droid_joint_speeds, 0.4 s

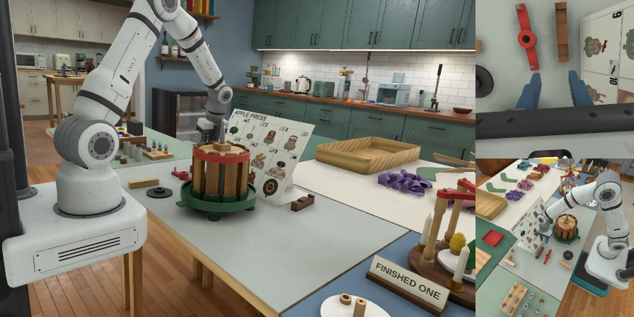R joints -15 26 109 20 44 -90, 533 183 129, -3 24 -97, 100 2 -3, 38. Torso joints 409. Base. Camera -151 -797 428, 63 73 -26, 77 -63 7

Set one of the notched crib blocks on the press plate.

[-0.08, 0.26, -0.07, 0.16, -0.23, -0.08, 0.65, 0.000, 0.000, 0.000, 0.000]
